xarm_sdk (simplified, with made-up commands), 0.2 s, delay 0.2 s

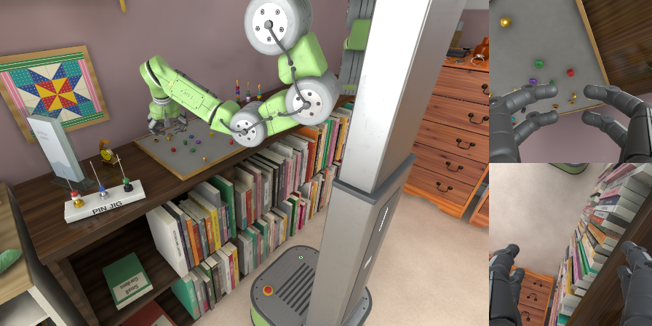R 252 -525 85, 0 -1 -100, 91 41 0, 126, tips 18 -74 147, 18 74 147, -18 74 147, -18 -74 147. L 509 270 131, 40 -20 -90, 48 88 2, 28, tips 18 22 131, 18 -22 131, -18 -22 131, -18 22 130. Base. Camera -303 665 549, 61 -57 -55, -69 -72 -3
right.set_servo_cartesian([252.1, -525.1, 85.5, -179.8, 0.3, 114.4])
right.set_gripper_position(850)
right.move_thumb(18.4, -73.8, 146.7)
right.move_index(18.4, 73.7, 146.7)
right.move_middle(-18.4, 73.7, 146.7)
right.move_ring(-18.4, -73.7, 146.7)
left.set_servo_cartesian([509.2, 270.3, 130.8, 178.8, 26.1, 151.0])
left.set_gripper_position(189)
left.move_thumb(18.4, 21.9, 130.8)
left.move_index(18.4, -22.2, 131.0)
left.move_middle(-18.4, -22.3, 130.6)
left.move_ring(-18.4, 22.2, 130.4)
base.move(0.0, 0.0, 0.0)

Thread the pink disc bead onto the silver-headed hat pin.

right.set_servo_cartesian([252.4, -525.1, 85.3, -179.9, 0.2, 114.4])
left.set_servo_cartesian([505.0, 165.2, 109.8, 178.8, 24.8, 146.6])
left.move_thumb(18.4, 21.5, 130.8)
left.move_index(18.4, -21.7, 131.3)
left.move_middle(-18.4, -22.5, 130.5)
left.move_ring(-18.4, 21.5, 130.3)
